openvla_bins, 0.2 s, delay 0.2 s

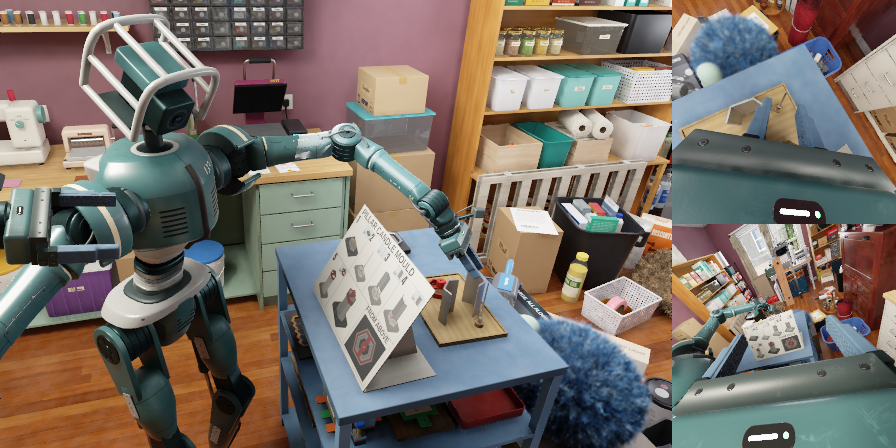R -324 0 730, 90 -1 43, 35 61 -71, 110. L 366 119 1333, 57 81 16, -39 44 -81, 34. Base. Camera 927, 4 -87 -49

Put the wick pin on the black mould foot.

128 128 128 128 128 128 255 134 141 130 128 128 128 46 128 128 128
